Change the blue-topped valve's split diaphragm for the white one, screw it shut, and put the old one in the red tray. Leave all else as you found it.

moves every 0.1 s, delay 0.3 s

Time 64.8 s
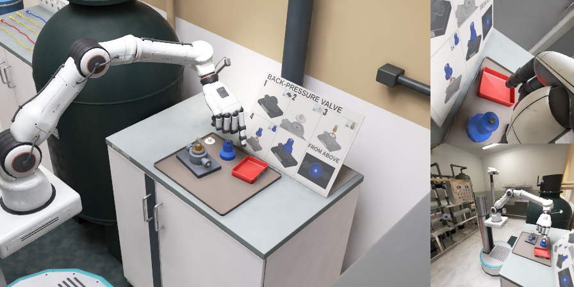C536 R517773642500600500564500423099t521484675i521647677m509562606r486557594l469556584e411681606

R485499495503503494500t500514502i500490502
R476496491505505491500t500516501i500487501
R470497488506506488500t500513500i500492499
R467498486507507487500t500510500i500496498
R466497486507508488500t500512500i500495499
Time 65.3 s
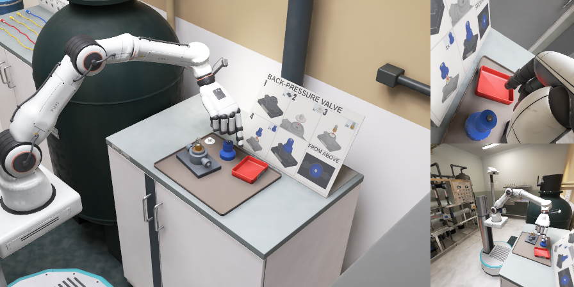C536 R514773640505600502562499422088t521492676i521640679m509562606r486557594l469556584e407677603

R466497486507508488500t500513500i500490500
R466498487507508487500t500511500i500488500
R467499487507508488500t500510500i500489500
R466499487507508488500t500509500i500489500
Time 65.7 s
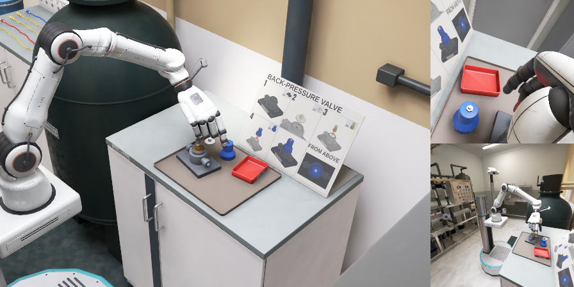C536 R502771634524596512553497415068t521507677i521630678m509562606r486557594l469556584e392664595

R467498487507507488500t500509500i500488500
R469499488506507488500t500509500i500488500
R476499491505506491500t500509500i500488500
R484500495503504494500t500509500i500489500
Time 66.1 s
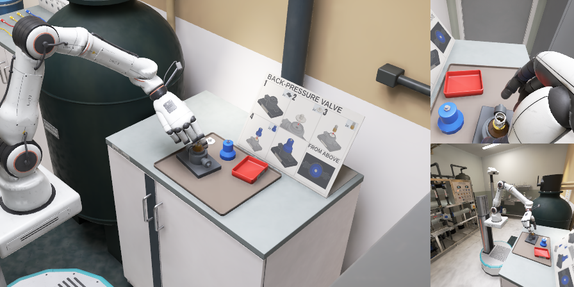C536 R488769628544588519543498410047t521521677i521616678m509562606r486557594l469556584e379656587

R492501498502503497500t500503500i500494500
Rt500503500i500496500
Rt500503499i500495499m500500499
R500500502499500501500t501512497i501486497m500500496r500500497l501500498
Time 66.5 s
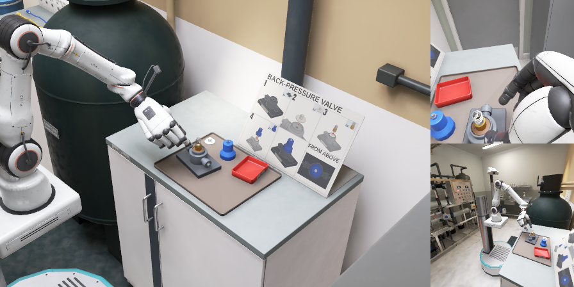C536 R478767623558578522535500406029t521532677i522601678m509562606r486557594l469556584e371654582

R500500501t500501500i499498500m500501500r500499500l501499501
Rt501508499i501492499m500500499r500500498l501500499
R501502502t500495501i499507501m500500503r500500502l500500502
R505505504t500497501l500500501
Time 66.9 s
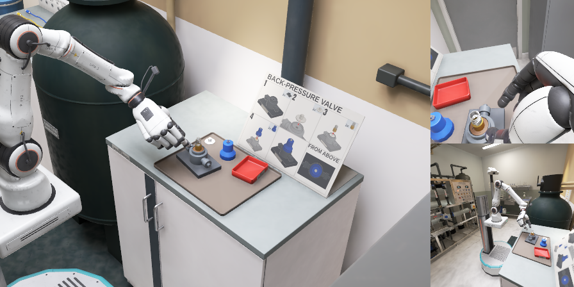C536 R477768623559578521534500406019t521537676i522594677m509562604r486557593l469556584e371654582

R511509506t499498501i499501501
R517514509t499503501
R521516511t500506500
R519512509t500506500i500495500
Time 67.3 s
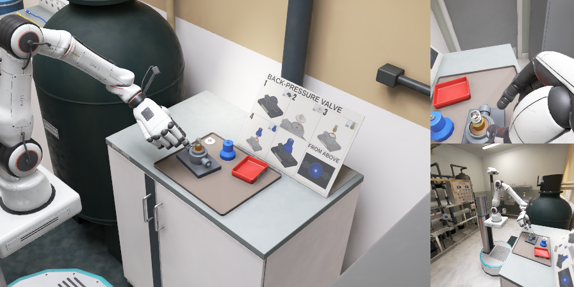C536 R478768623558578521534500406019t522538676i522594678m509562605r486557594l470556584e372654583

R515506507t500505500i500495500
R508502504t500504500i500494500
Rt500504500i500494500
Rt500505500i501494500
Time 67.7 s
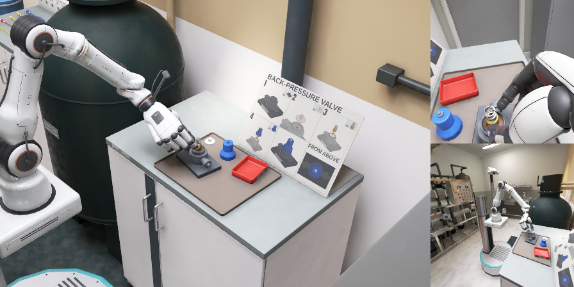C536 R486774627558579521534500406013t521542677i522591678m509562606r486557594l470555585e380657589

Ri501494500
Rt500503499i500496499m500500499r500500499l500500499
R500501502t501506497i501493497m500500496r500500496l500501497
Rt501510497i502490496m500499495l501501496
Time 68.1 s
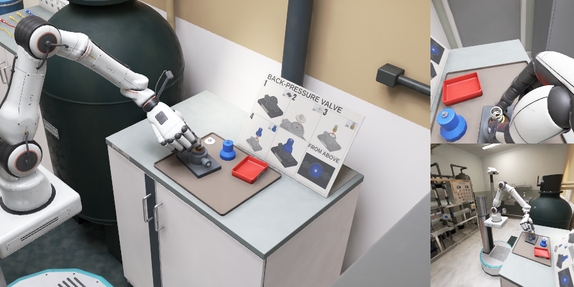C536 R488775628558578521534500406006t521546677i522585679m509562606r486557594l470555585e381658590

Rt501510497m500500495r500500496l501501496
Rt501511497i501491497m500500495r500500496l501501496
Rm500500495r500500496
R500496501m500500496r500501496l501501497
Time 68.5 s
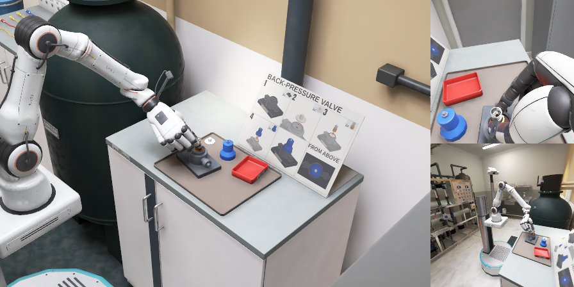C536 R488775628558578521534500406005t522546676i523583678m509562603r486557591l470556582e381658590

R500491501m500500496r500501496l500501497
R504484496500502500500m500500496r499501496l500501497
R509480490500504500500
R518481480500508500500m500500496r499501497l500501497
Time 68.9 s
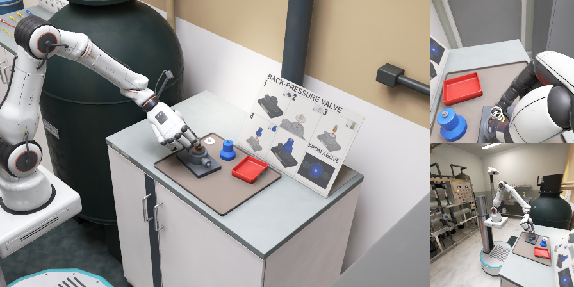C536 R488774628558578521534500406004t522547676i522584678m509562597r486557586l470557578e381658590

R527486471500511500500
R532494465500513500500m500501497r500502497
R532500463499513500500
R529513466499513499500m500502498r500502499l500500499
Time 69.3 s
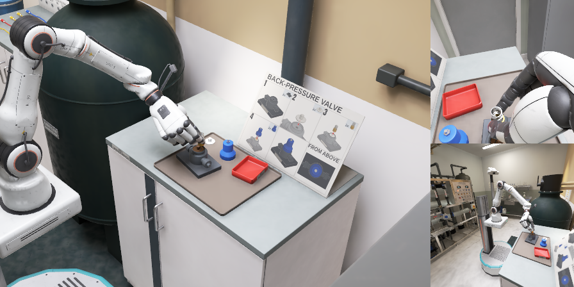C536 R493766623560578518528500404004t522547676i522584678m509562593r486558582l469559575e380657587

R526527472500511499500
R522538478499509499500
R517543482499508499500
R513541487499506499500
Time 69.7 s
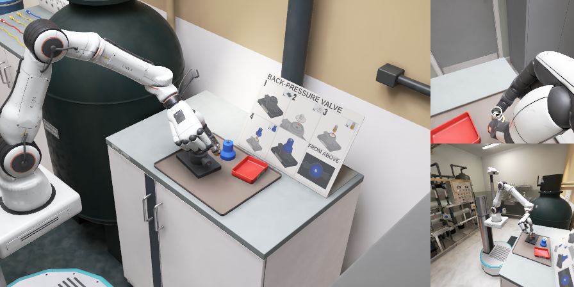C536 R506766606561579506510500400005t522547676i522584678m509563590r486560580l469559573e389660588

R510535490500504499500
R505526495
R501518499500501500500t500508498i501492498r500501499
R500509502t500503499i500496499
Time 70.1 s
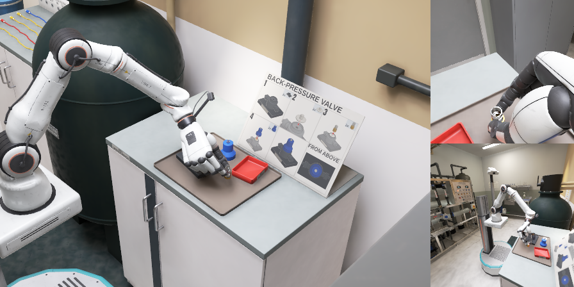C536 R515783597562579499498500400005t522547676i522584678m509564589r486561580l469559572e403669593

Rt500499500i500501500r500499500
Rr500499500
Rt500499500i500502500
Rt500498500i499502500
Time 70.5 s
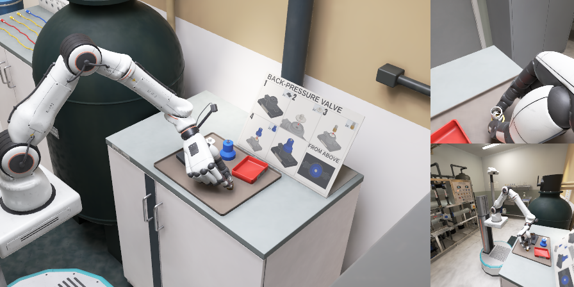C536 R516791595562578497495500400006t521547676i522584678m509564589r486561579l469559572e408673594

Rt500495500i499505500m500500501r500500501l500500501
Rt500490500i499511500m500501505r500500505l500499502
Rt500492500m500498509r500498505l501497508
Rm499498511r500497509l501498505
Rm499499506r499499506l501498508
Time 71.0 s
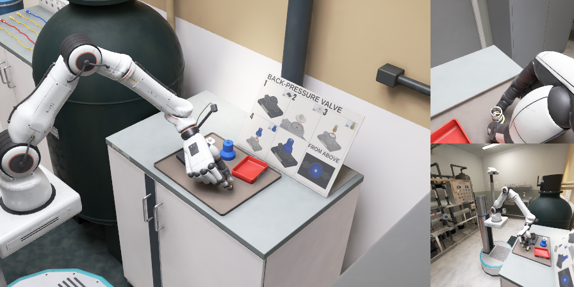C536 R516791595562578497496500400011t521544676i522587678m509564589r486560580l468559572e408673594

Rm500500503r499500505l501499506
Rm500500503r500500503
Rm500500503r500500503
R500500501m500500503
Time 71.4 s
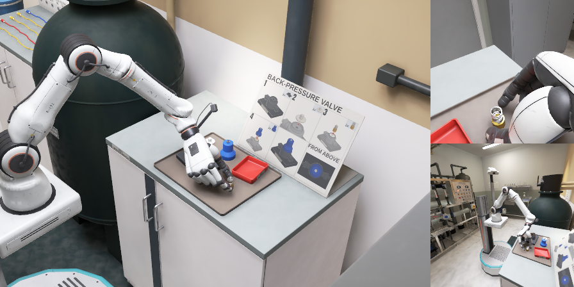C536 R516791595562578497496500400023t521536676i521598678m509562600r486557588l469556579e408673594

Rm500500503r500499502
hold
Rm500500502
hold
R499500502
R495497502
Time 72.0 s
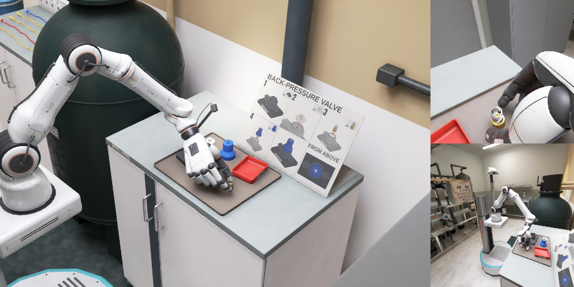C536 R516791595562578497496500400023t521536676i521598678m509562605r486557593l470555584e408673594

R490493502t500501500i500497499
R484485505500499500500t500507500i500492500
R479477510499497501500t500511500i501488500
R474476517499493501500t500511500i501489500
R470480524500490501500t500509500i500494500
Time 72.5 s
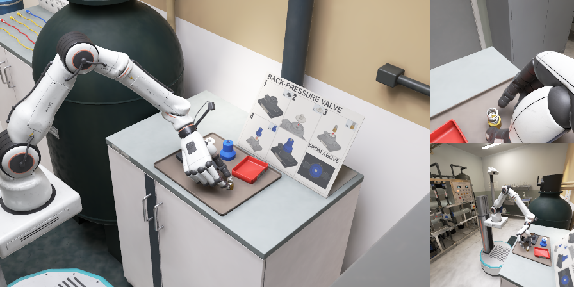C536 R513789595562578498496500400022t521536676i521597678m509562605r486557593l470555584e406671594

R467486528500489502500t500503500i500496500
R466490530499489502500t500503500
R465492531499488502500t500501499i501495499
R465493531500488502500t500499500i500499500
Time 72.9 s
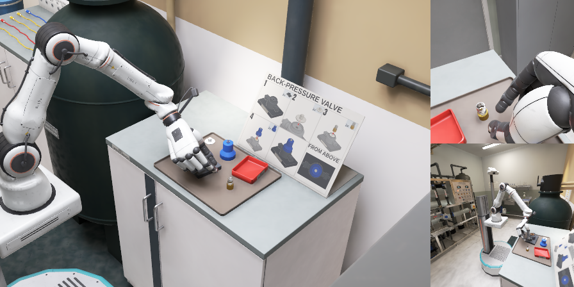C536 R501779603561579505507500400004t521549676i522585678m509562605r486557593l470555584e393663591

R468493528500489502500t500501500i500498500
R472494525500490502500t500504499i500495499m500500498r500501498l501500499
R479496519500492502500t500501500i500501500m500500501r500500501l500500501
R487498513500494502500r500500501
